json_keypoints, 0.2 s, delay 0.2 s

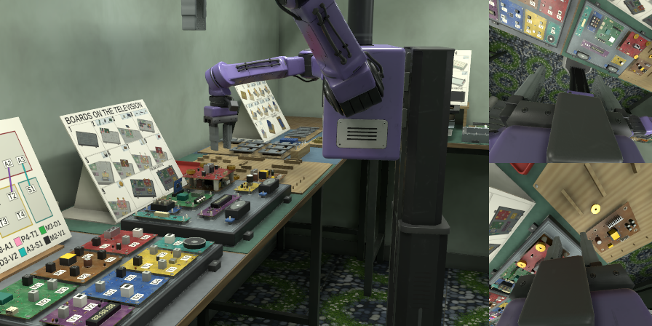R 438 -329 929, 0 0 -100, -70 -72 1, 37. L 407 195 1287, 0 0 -100, 0 -100 0, 94. Base. Camera 133 1513 1275, 12 -97 -21, -99 -13 1
{"right": {"points": [438.4, -328.4, 1049.4, 457.8, -308.2, 929.3, 418.0, -349.3, 929.6]}, "left": {"points": [406.9, 195.2, 1407.0, 407.0, 138.3, 1286.9, 407.0, 252.3, 1287.1]}, "base": [0.0, 0.0, 0.000]}

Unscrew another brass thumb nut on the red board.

{"right": {"points": [475.1, -251.5, 1040.1, 503.2, -246.7, 920.1, 446.9, -257.3, 920.1]}, "left": {"points": [407.3, 195.8, 1406.9, 407.3, 138.7, 1286.9, 407.3, 252.7, 1286.8]}}
